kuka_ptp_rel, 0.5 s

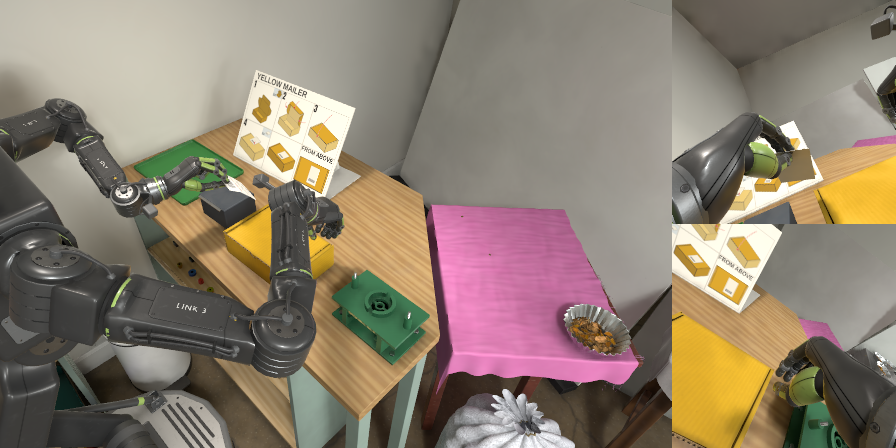R joints 65 52 -69 104 50 -63 53, 555 -202 157, 4 13 -99, 100 6 5, 7, tips 15 36 125, 21 58 125, 4 58 125, -12 58 122, -28 60 109. L joints 73 42 -113 127 -39 -80 121, 485 64 205, 77 -33 -55, -59 -2 -81, 0, tips 15 -45 123, 23 -54 125, 6 -59 124, -10 -43 56, -22 -42 51. Torso joints 469. Base. Camera 20 -778 883, 54 52 -67, 69 -72 0

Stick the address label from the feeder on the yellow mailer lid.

R: PTP_REL {A1 -0.08, A2 0.01, A3 -0.03, A4 0.00, A5 -0.09, A6 0.08, A7 0.03}
R: GRIP(6.2)
L: PTP_REL {A1 -2.63, A2 -18.85, A3 4.59, A4 -11.97, A5 5.94, A6 -5.00, A7 -4.12}
